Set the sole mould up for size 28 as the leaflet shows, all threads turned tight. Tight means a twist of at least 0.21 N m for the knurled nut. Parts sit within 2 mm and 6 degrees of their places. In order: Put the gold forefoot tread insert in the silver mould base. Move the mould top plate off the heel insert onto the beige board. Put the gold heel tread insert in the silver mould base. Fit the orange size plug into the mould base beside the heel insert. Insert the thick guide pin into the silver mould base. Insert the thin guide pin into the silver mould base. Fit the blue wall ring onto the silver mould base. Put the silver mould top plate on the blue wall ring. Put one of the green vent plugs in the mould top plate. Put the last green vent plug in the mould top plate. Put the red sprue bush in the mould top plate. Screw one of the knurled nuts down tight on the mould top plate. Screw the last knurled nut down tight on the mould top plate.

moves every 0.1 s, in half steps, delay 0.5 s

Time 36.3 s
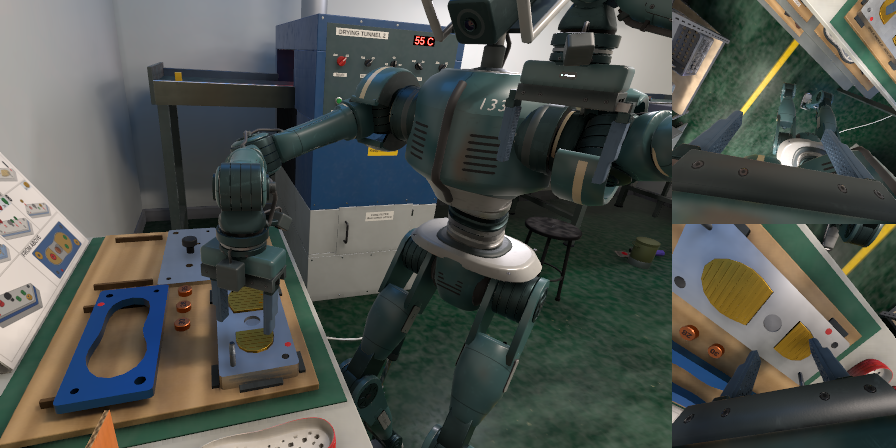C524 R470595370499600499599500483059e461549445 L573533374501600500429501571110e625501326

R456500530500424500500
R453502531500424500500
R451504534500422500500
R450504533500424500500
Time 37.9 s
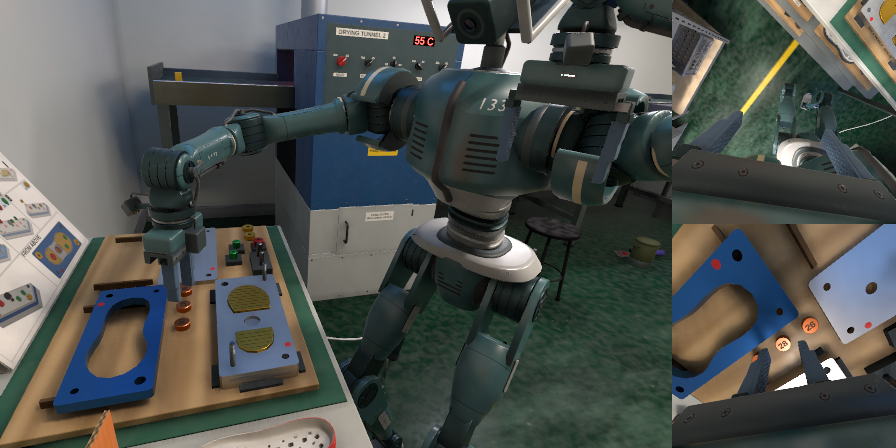C524 R439599390499600499511501599040e453544465 L573533374501600500429501571110e625501326

R500528500
R500524500
R500516500
R500510500
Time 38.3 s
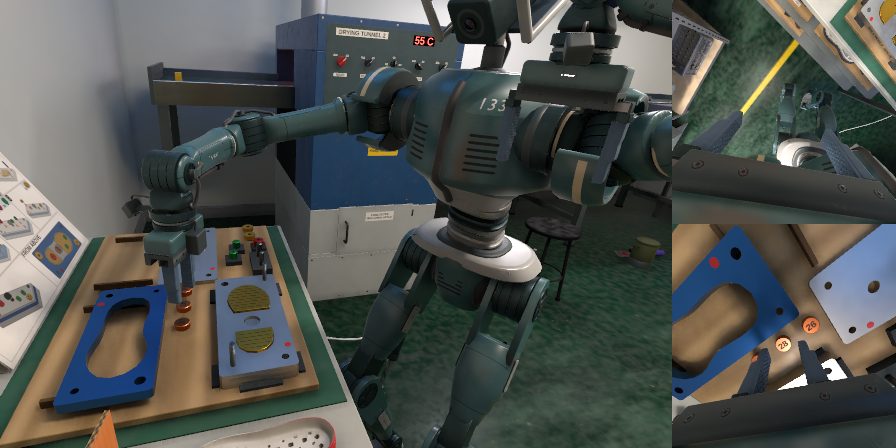C524 R440601390500600499512501599040e453545464 L573533374501600500429501571110e625501326

hold
hold
R500500500498500499460
hold
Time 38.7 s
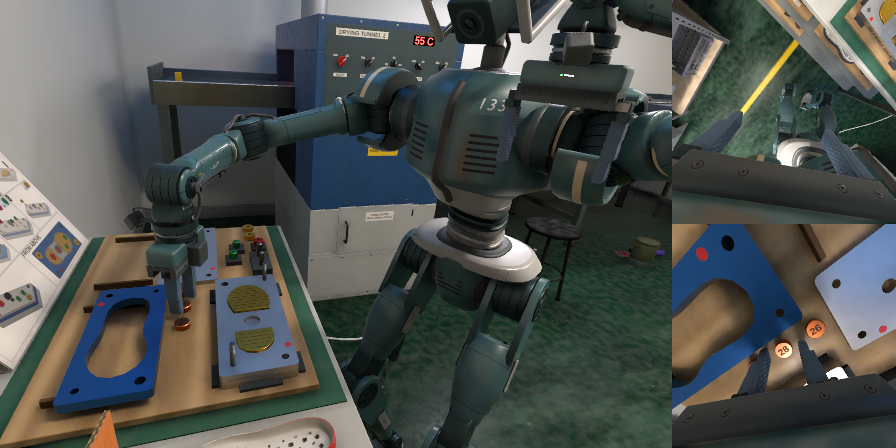C524 R440606390500600499511501599040e454547464 L573533374501600500429501571110e625501326

hold
hold
hold
hold
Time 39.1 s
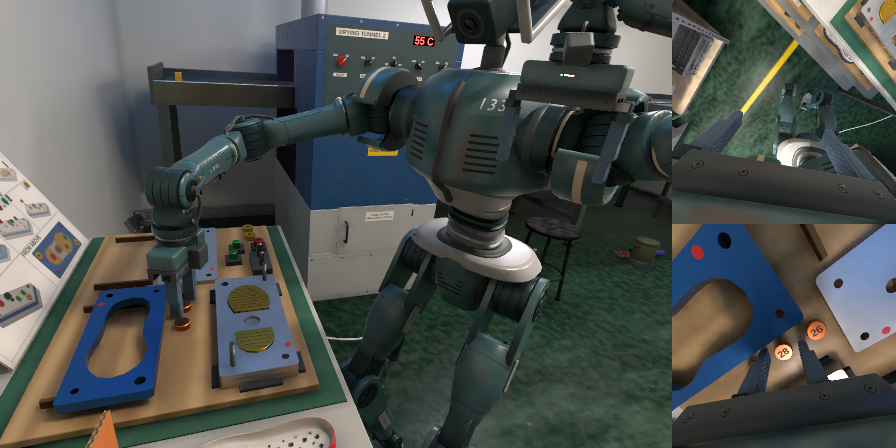C524 R440606390500600499511501599035e454547464 L573533374501600500429501571110e625501326

R500486500
R504468498500504500500
R521446491500518500500
R544434483503534500500
R570446471503548500500
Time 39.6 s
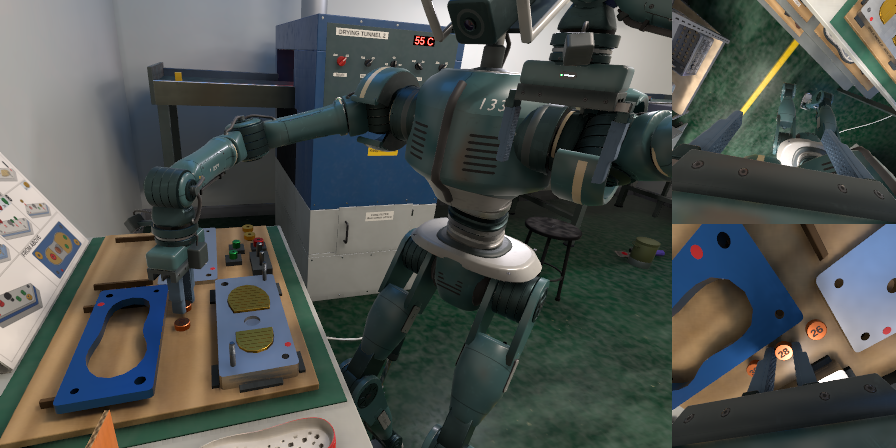C524 R440606390500600498511502599024e454547464 L573533374501600500429501571110e625501326

R590472464501556498500
R598492459500558500500
R597500461500554500500
R582510468500542500500e520526458
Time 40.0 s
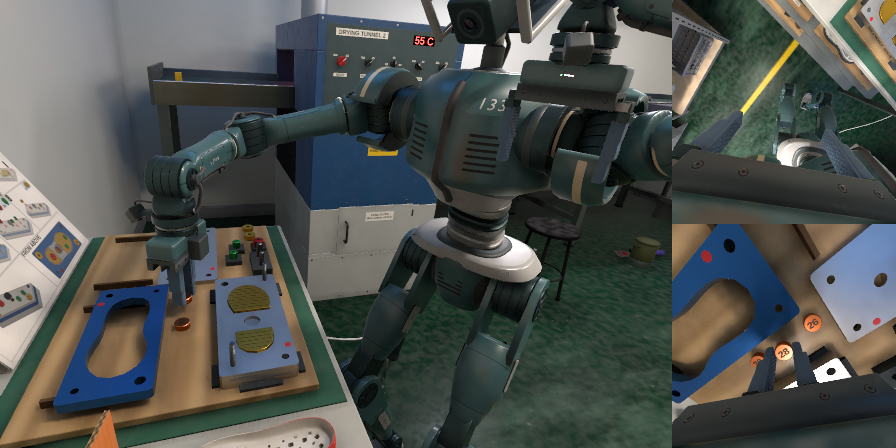C524 R443598389500600498520502598024e453544463 L573533374501600500429501571110e625501326

R562518475500530500500e519526467
R534522487501516498500e511516481
R511520495
R500514500500502500500
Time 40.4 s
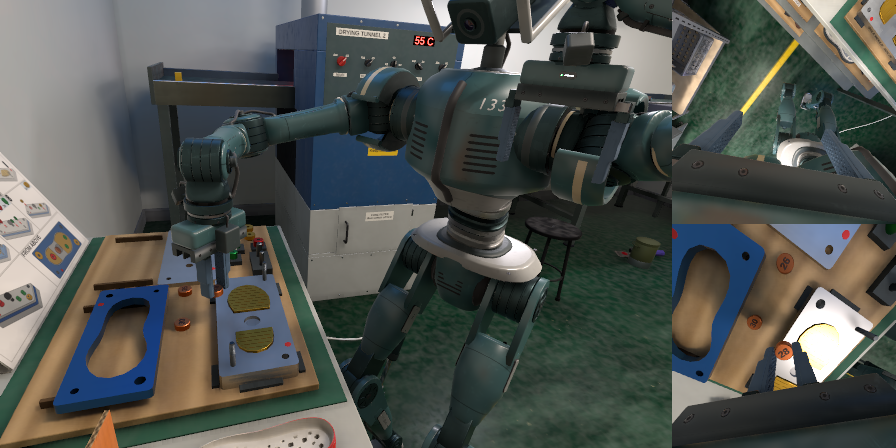C524 R462593381500600499556501583024e456545455 L573533374501600500429501571110e625501326

R500508500
hold
hold
hold
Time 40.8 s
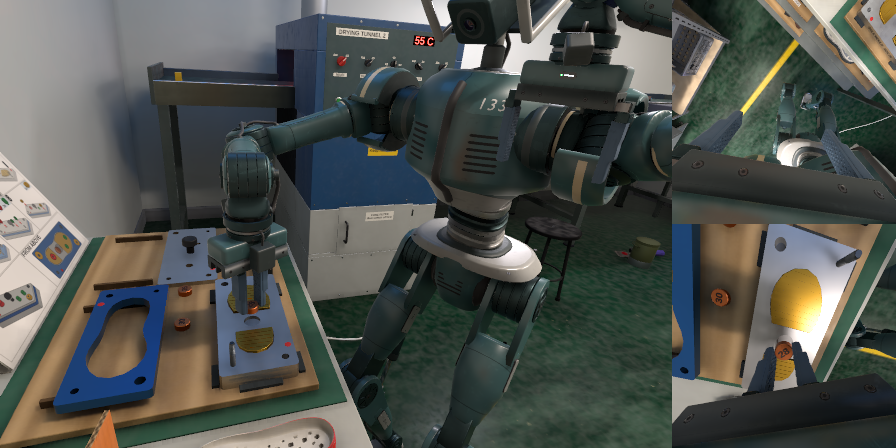C524 R473596377500600500571500571024e458549450 L573533374501600500429501571110e625502326

R500504500498500499500
R500508500
R499510502
R499510502
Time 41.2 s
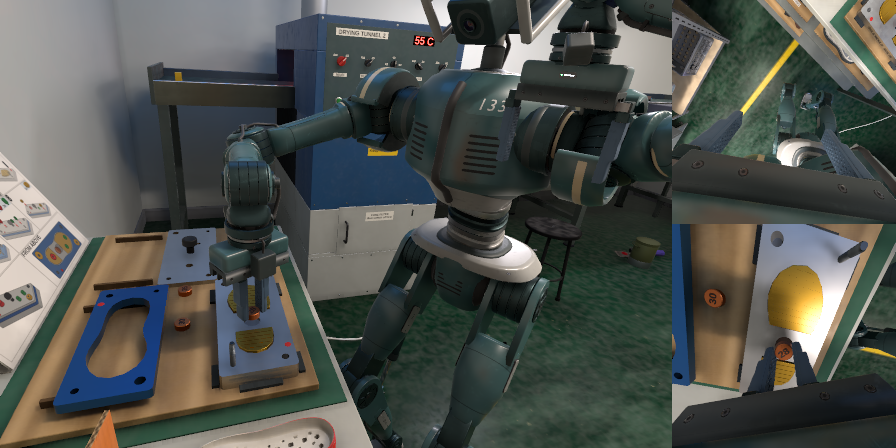C524 R473598376500600500571500570024e459549450 L573532374501600500429501571110e625502326

R500510500
R500508500
R500508500
R500508500
R500506500
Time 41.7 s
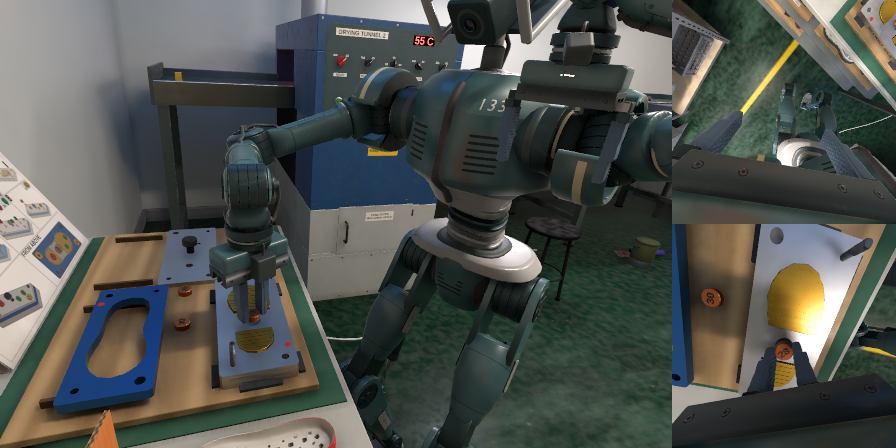C524 R473599377501600499571500570024e459550451 L573533374501600500429501571110e625502326

hold
hold
R500502500500500500510
R500502500500500500508
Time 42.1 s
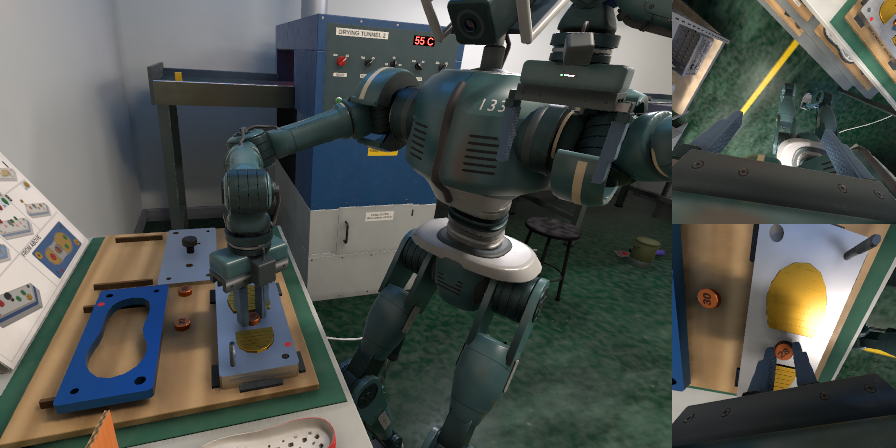C524 R473601377501600499571500570024e459551451 L573533374501600500429501571110e625502326

hold
hold
hold
hold
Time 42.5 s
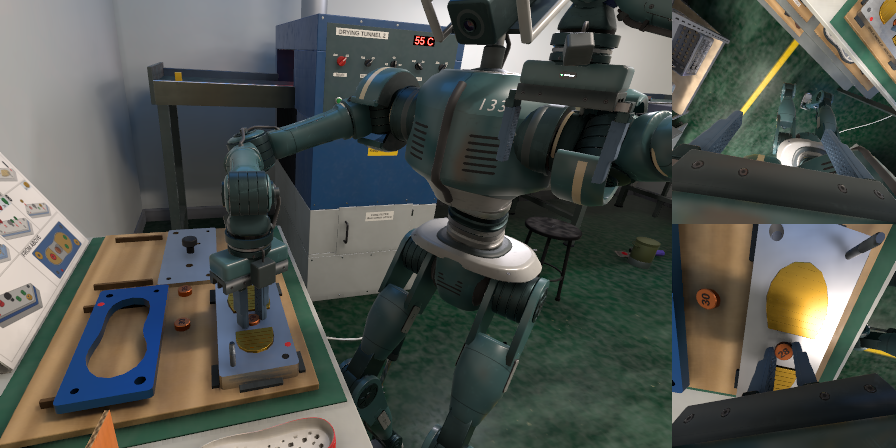C524 R473602377500600499571500570026e459551451 L573533374501600500429501571110e625502326

R500500500500510500500
R499500502501524498500
R499500502501542498500
R500500500500556500500
R500500500500560500500
R500500500500560500500
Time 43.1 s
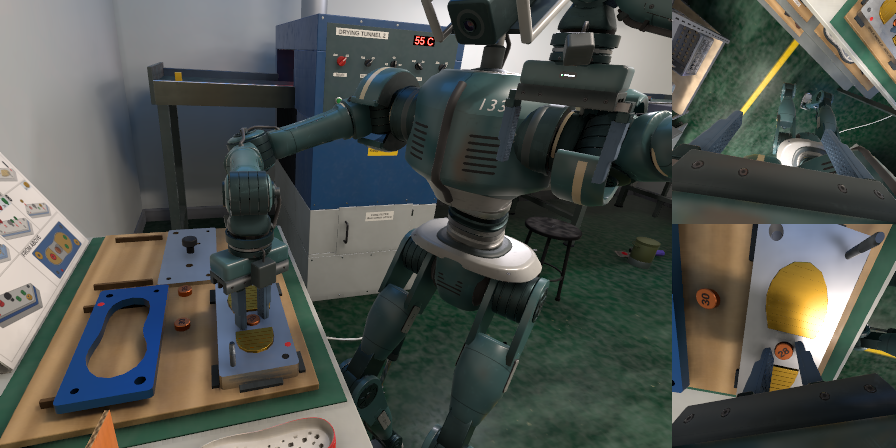C524 R473602377500600499573501568032e459551451 L573533374501600500429501571110e625502326

R500500500500548500500
R500500500500532500469
R500500500500516500500
hold
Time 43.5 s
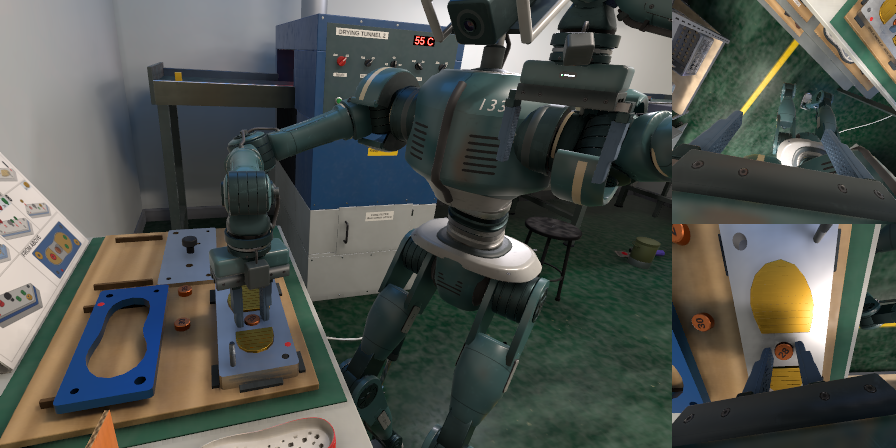C524 R473602377501600499593500537032e459552451 L573533374501600500429501571110e625502326

hold
R500500500500498500500
R500500500500484500500
R500500500500468500500
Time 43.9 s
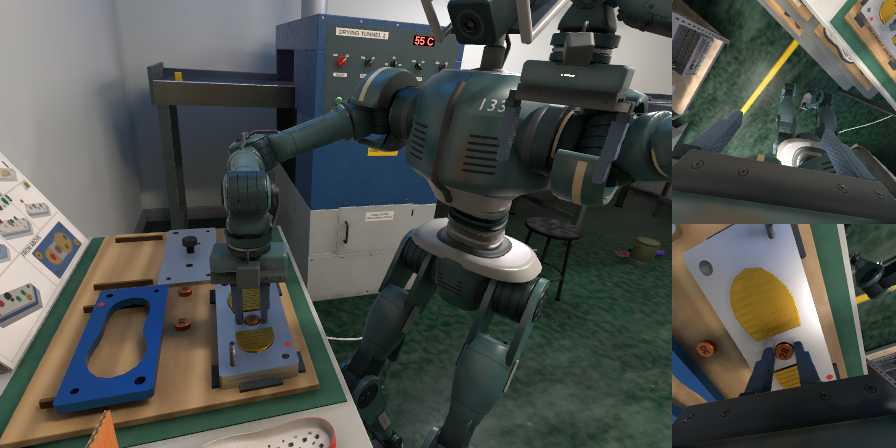C524 R473602377501600499599499512025e460553451 L573533374501600500429501571110e625502326

R500500500500456500500
R500500500500448500500
R500500500500444500500
R500500500500444500500
R500500500500450500500
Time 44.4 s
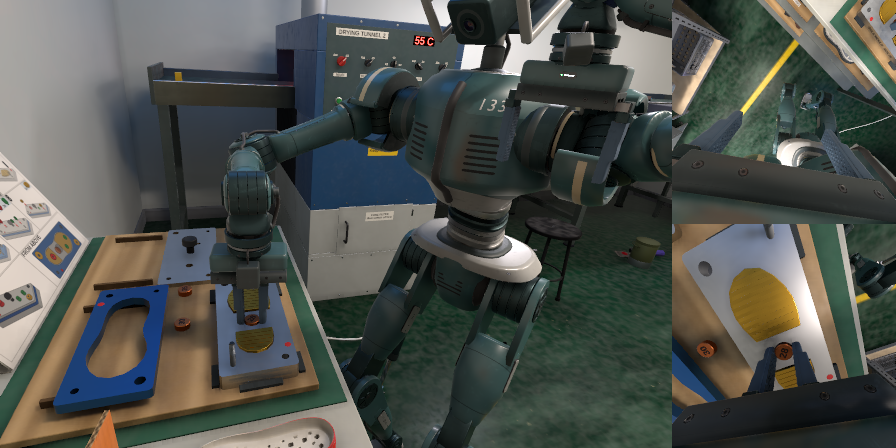C524 R473602377501600499598499520024e459553451 L573533374501600500429501571110e625502326

R500500500500460500500
R500500500500478500500
R498500499500492500510
R498500499500500500508
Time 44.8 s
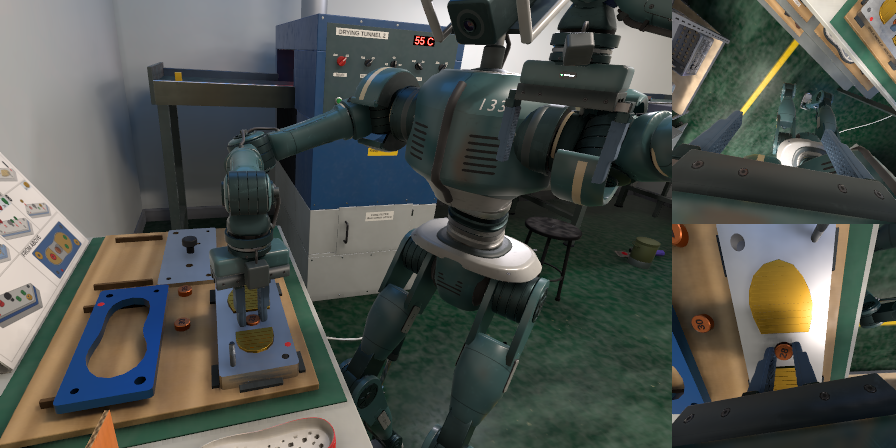C524 R473602377501600499583500555024e459551451 L573533374501600500429501571110e625502326

R500500500
hold
hold
hold
